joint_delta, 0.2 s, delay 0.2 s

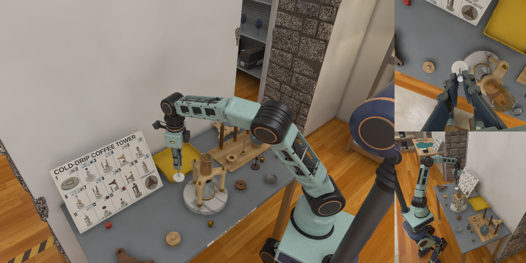R joints -36 32 -41 83 21 73 -27, 555 81 1045, 0 0 -100, 35 -94 0, 12. Torso joints 331. Base. Camera 62 721 1846, 42 -66 -62, -85 -53 -1

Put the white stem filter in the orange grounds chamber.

R516423460495457577542488 B500500500
